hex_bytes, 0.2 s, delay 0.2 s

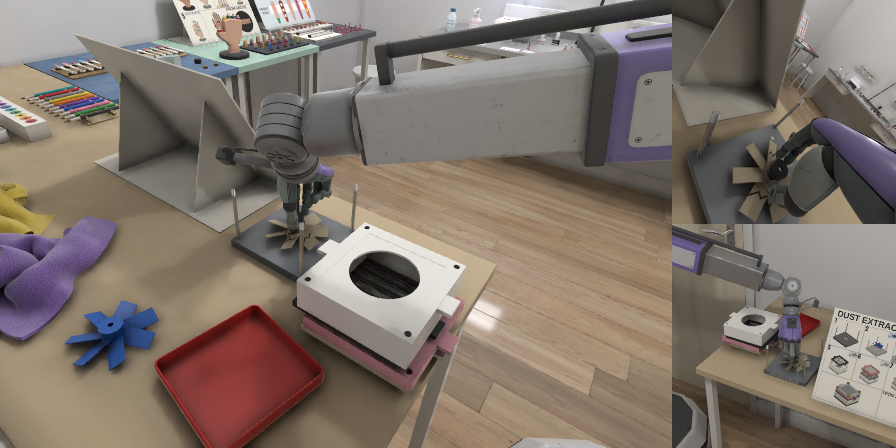R -48 398 577, 0 100 0, 16 0 99, 31, tips 15 25 122, 24 71 123, 7 71 122, -9 32 78, -18 32 70. Base. Camera 1216, 3 58 81, 100 -5 0

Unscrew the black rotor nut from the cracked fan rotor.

7FB7F780880180DCE8A9F800800800800800800800800800800800800800800800800800800
